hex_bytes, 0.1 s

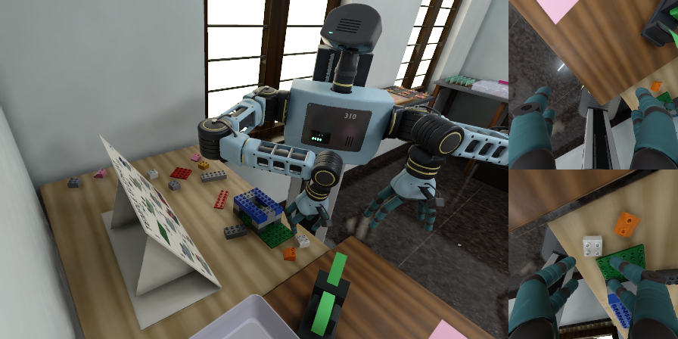R 184 559 620, -7 98 21, -95 0 -30, 46, tips 19 -31 131, 19 31 131, -19 30 131, -19 -30 131. L 376 433 514, 0 100 1, -100 0 0, 112, tips 19 66 131, 19 -66 131, -19 -66 131, -19 66 131. Base. Camera 624, 4 53 85, 100 -8 0

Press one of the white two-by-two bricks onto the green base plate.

7FF7FE80A800800800981800800800800800800800800800800800800800800800800800800000800800800800800800800800800800800800800800800
